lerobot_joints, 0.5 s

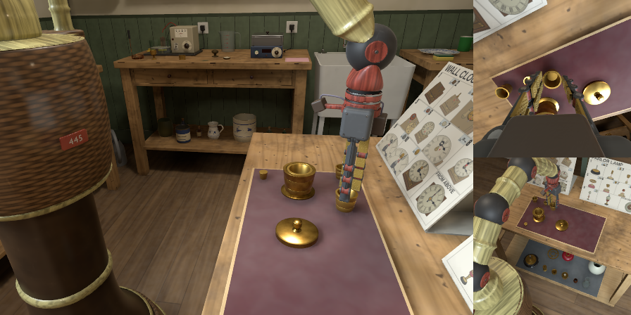R joints -20 62 21 56 0 40 20, 714 254 868, -1 -1 -100, 1 -100 1, 45. Torso joints 420. Camera 797 -368 1223, -44 78 -44, 87 48 -2
{"j1.pos": -20.4, "j2.pos": 62.4, "j3.pos": 20.9, "j4.pos": 56.4, "j5.pos": -0.3, "j6.pos": 40.5, "j7.pos": 20.1, "grip.pos": 34, "t1.pos": 419.7}

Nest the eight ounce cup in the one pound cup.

{"j1.pos": -21.8, "j2.pos": 50.5, "j3.pos": 23.8, "j4.pos": 66.2, "j5.pos": -0.3, "j6.pos": 39.4, "j7.pos": 21.4, "grip.pos": 28, "t1.pos": 419.8}
